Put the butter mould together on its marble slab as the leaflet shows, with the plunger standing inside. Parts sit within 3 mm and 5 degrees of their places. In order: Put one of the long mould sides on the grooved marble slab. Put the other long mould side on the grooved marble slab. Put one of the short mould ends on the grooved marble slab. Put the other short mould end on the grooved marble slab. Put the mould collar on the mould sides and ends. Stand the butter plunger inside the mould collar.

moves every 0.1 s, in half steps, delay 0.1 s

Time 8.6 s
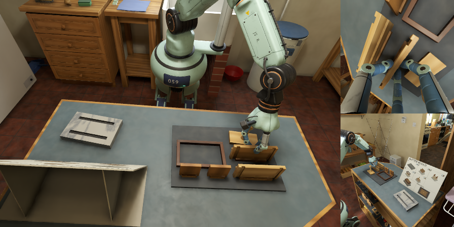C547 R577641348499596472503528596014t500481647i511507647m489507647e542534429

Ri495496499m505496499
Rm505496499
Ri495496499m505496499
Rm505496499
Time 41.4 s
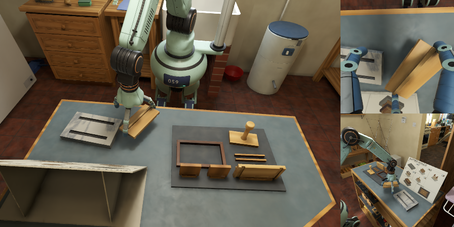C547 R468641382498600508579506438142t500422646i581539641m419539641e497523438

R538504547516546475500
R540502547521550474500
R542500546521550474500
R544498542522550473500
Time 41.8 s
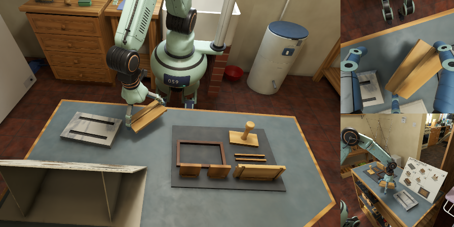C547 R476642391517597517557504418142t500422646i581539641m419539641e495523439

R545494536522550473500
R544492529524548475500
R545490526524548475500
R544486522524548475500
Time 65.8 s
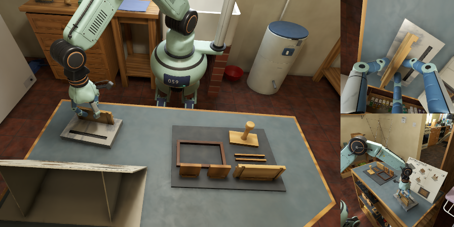C547 R428639382501600504477504403033t500474647i520512646m479513647e478532436

R518448494497488500500t500498500i504502500m497501500
R546436485494470502500
R572444476491454504500
R590468470485442506500
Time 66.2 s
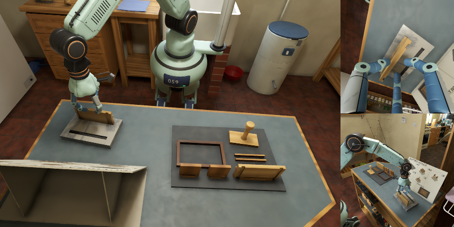C547 R437627379498600500497500400039t500473647i523514646m476513647e485525441

R605488466482434509500
R614498465480428513500
R618500461476424515500
R623500460473422518500
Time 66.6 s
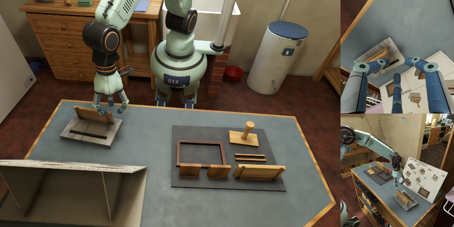C547 R458625371493599485543489410040t500472647i524514646m476514647e499516447

R621500462474424519500
R618502461476426521500
R617502460477426522500
R617500460481428524500
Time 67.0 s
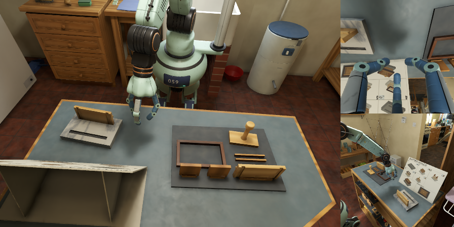C547 R484625362493593463586487450040t500472647i524514646m476514647e508513451

R617500460486428525500
R617500460489428526500
R618500457494430525500
R619500458499430526500
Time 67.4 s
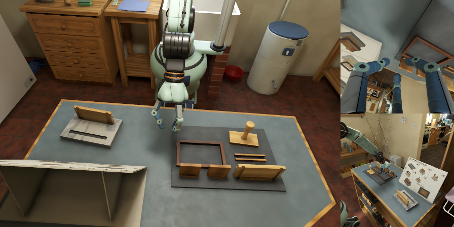C547 R510625353498588452600504503040t500472647i524514646m476514647e514514449

R620500460504430529500
R622498459507428530500
R618498457510430530500
R619500456513430530500
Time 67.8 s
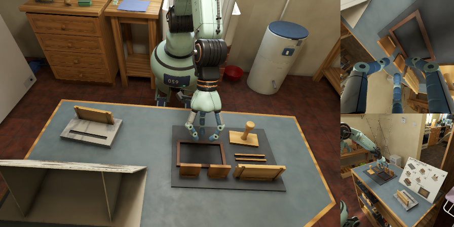C547 R536625344503590457582523553040t500472647i524514646m476514647e522519440

R619500456513430530500
R618500457512428529500
R610502460510432527500
R601510464509438526500
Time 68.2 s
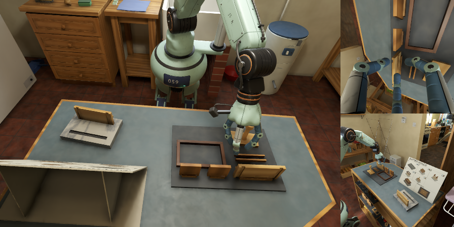C547 R564625334501595468531530590040t500472647i524514646m476514647e534531429

R581518472507450520500
R551526482506470511500
R521520492502486503500
R505510496500496500500
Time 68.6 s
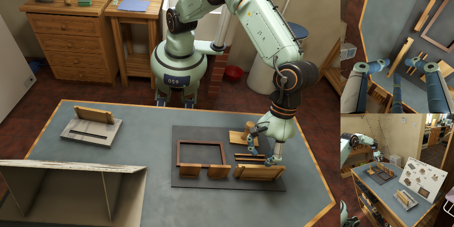C547 R576629330499596473504527596040t500472647i524514646m476514647e542542422

hold
hold
hold
R500514500
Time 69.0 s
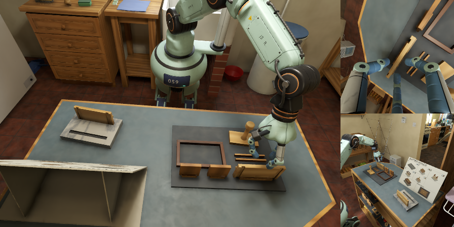C547 R577630330499596473503527596040t500472647i524514646m476514647e542542422

R500530500
R499540498
R499538498497500500500
R500536503
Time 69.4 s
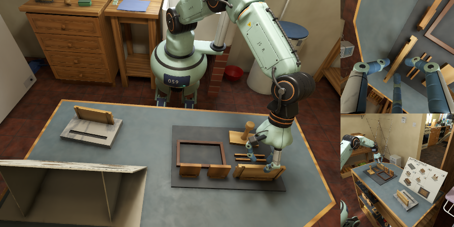C547 R576638330499596472503528596040t500472647i524514646m476514647e543545420

R500528507500500500500t500505500i496498500m505498500
R501514504
Rt500505500i496498500m505497500
Rt500505500i496497500m505497500
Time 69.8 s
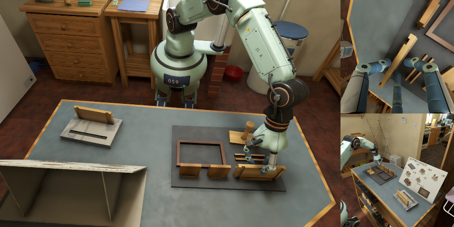C547 R577641330499596472503528596031t500477647i521512646m480512647e543546420

Rt500505500i496497500m505497500
Rt500505500m505497500
Rt500505500i496498500m505497500
Rt500505500i496498500m505497500
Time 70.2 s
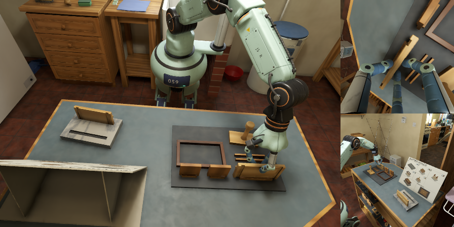C547 R577641330499596472503528596021t500482647i517510646m485509647e543546420

Rt500499500i496498500m505497499
Rt500499499i496497500m506496499
Rt500499499i496497500m506496499
Ri496497500m505496499
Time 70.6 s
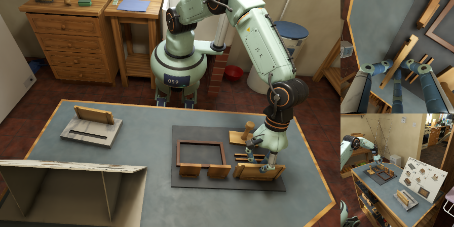C547 R577641330499596472503528596015t500480647i513507647m490507647e543546420

Ri495497500m505496500
R500500500i495497500m505496500
Ri495497499m505496499
Ri494496499
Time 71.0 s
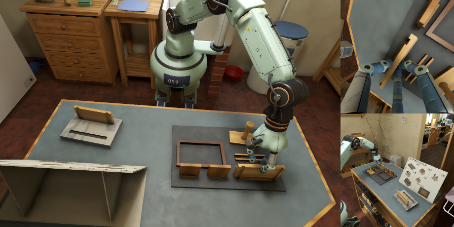C547 R577641330499596472503528596010t500479647i508505647m493505648e543546420

Rt500505498i496497497m505495496
Rt500510496i490494494m511492493
Rt500515493i485491489m517489488
Rt500516493i484490489m518488487
R500496500
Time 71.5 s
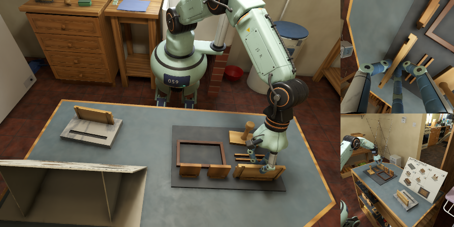C547 R577641331499596472503528596007t500480647i506505646m495505647e543546420

R500478500
R499454498
R499426498
R494410502500504500500
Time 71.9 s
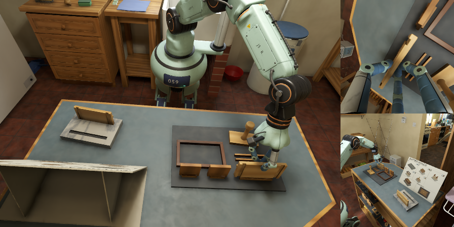C547 R576635330499596472503528596006t500481647i506504646m495504647e542542422

R475402506502516496500
R450408510503530490500
R425436516505544486500
R404462522508558484500
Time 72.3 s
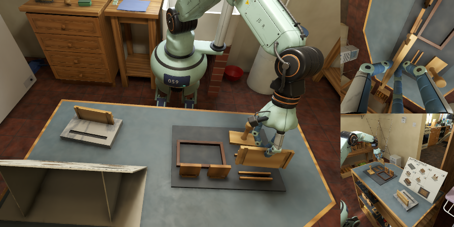C547 R569615332500596473520526594006t500481647i506504646m495504647e536533428

R392486523508566484500
R390496523508568484500
R385500524508572484500
R385500524509570486500
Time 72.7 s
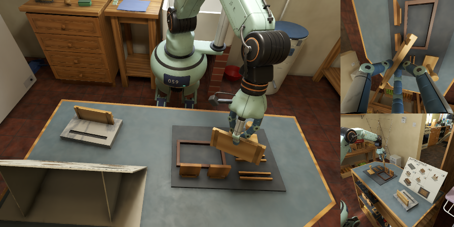C547 R546612337501598479565516574006t500481647i506504646m495504647e525526433

R384500525510572487500
R385500524510572487500
R385500524509570488500
R385500524510570490500
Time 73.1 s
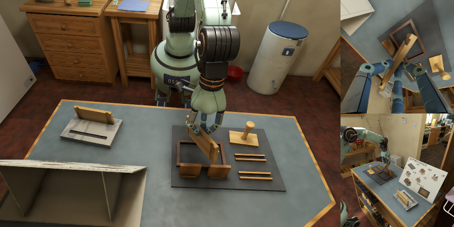C547 R521612343502599485595503530006t500481647i506504646m495504647e515523435

R388500524511570492500
R387500522510572493500
R385500524510572493500
R385498526511572494500
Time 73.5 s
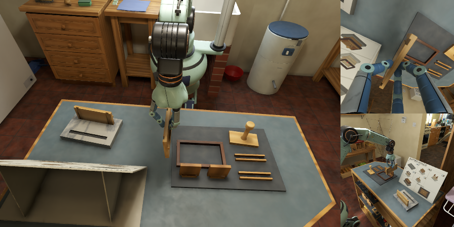C547 R493612349503600492595495471006t500481647i506504646m495504647e506523436

R385500526512572496500
R385500524510572497500
R385500524510570497500
R384498525512572499500
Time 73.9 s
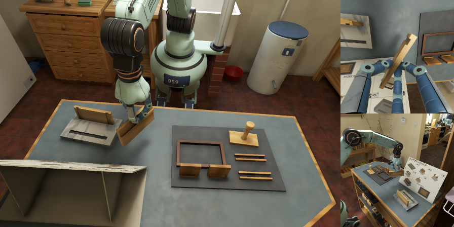C547 R467612355504600498566496425006t500481647i506504646m495504647e496526434

R385500526510572500500
R386500525511572502500
R385504524511572502500
R388512524511570502500
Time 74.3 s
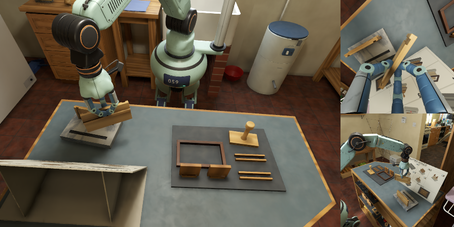C547 R446612360505600503524502403006t500481647i506504646m495504647e484534431

R404534522510558503500
R425556516508546504500
R454568509505530504500
R476570505502516503500
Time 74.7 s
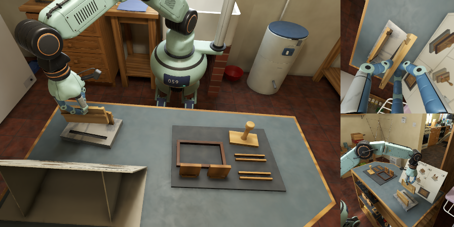C547 R427621364506600508484509402006t500481647i506504646m495504647e474544428

R491560502
R497544500
R502524499
hold
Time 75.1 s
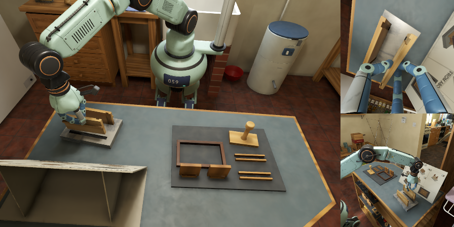C547 R425633365505599509480509402006t500481647i506504646m495504647e472547426

hold
hold
R500506497500502500500
R499514496
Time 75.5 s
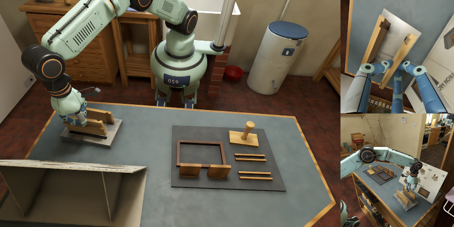C547 R425633364505600508480509402006t500481647i506504646m495504647e472547426

R500516497502502499500
R502512499
R500510500
R498508501
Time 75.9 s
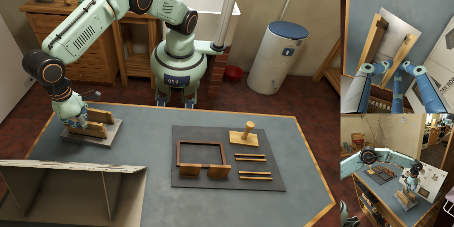C547 R425636364506599509479510403006t500481647i506504646m495504647e472549425

R496504501
R494502502
R496502501500500503500
R502504499499500506500
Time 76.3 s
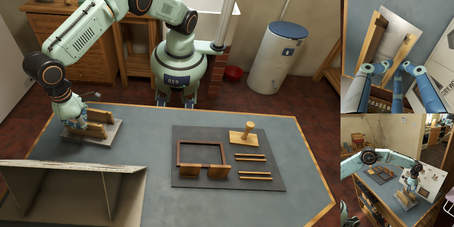C547 R424637364506599509479510403006t500481647i506504646m495504647e471550425

R506508498
R506510501502500503500
R503506500501500502500
hold
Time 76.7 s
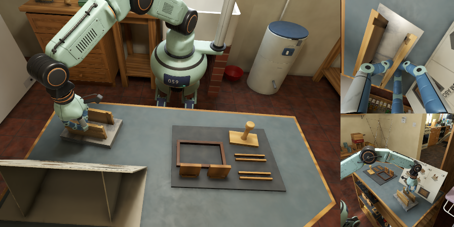C547 R425639364503600509478510403006t500481647i506504646m495504647e472549425

hold
Rt500510495i488493492m513491491
Rt500504499i496497498m505497498
Rt500499500i501501500m499501500
Rt500497500i503502500m497502500
R500502500t500495499i504502499m496502499
Rt500488499i513507500m485508499
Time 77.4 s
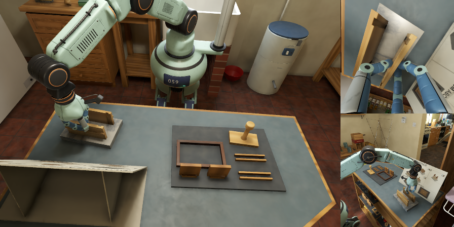C547 R425639364503600509478509403012t500478647i509506646m493506647e472549425

Rt500490499m485507499
Rt500497500
Rt500505500m494502500
Ri502501500
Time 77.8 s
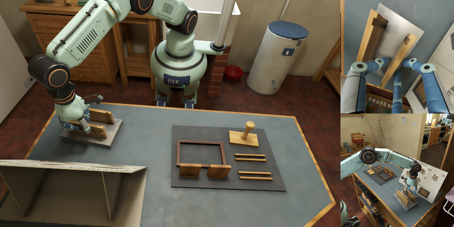C547 R425639364503600509478509403035t500471646i520512647m479513646e472549425

hold
Ri501500500
R500496500
R502480499
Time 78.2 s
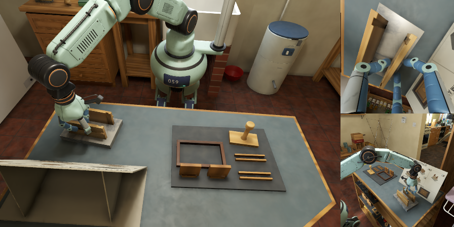C547 R425639364503600509478509403033t500475646i521513647m479513646e472549425

R508460497498500501500t500498500i502501500m498501500
R532442489491498504500
R561438482482496506500
R591454472470494510500
